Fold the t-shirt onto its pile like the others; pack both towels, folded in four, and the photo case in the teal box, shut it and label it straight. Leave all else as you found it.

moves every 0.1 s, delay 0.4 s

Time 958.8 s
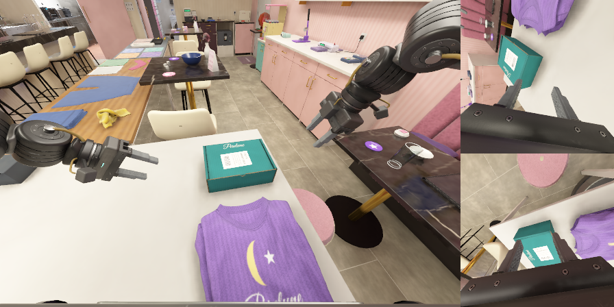C545 R566579346475595519502520402060e629512290 L441592323566571527435571473060e346537265 E500545

hold
hold
hold
hold
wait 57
done
